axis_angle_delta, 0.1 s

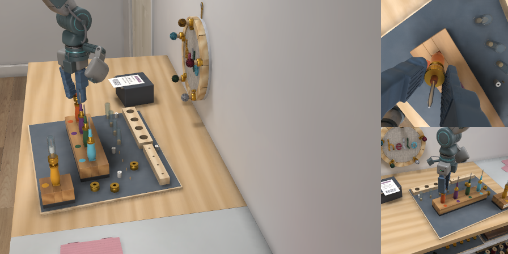R 450 346 138, 0 0 -100, 82 -57 0, 24. Base. Camera 625 -1000 822, 11 86 -51, 99 -10 4

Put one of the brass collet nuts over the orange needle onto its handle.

position: 0.0 0.0 -0.1; rotation: 0.24 0.68 -0.70 0.1; gripper: 3.9
base: 0.0 0.0 0.0
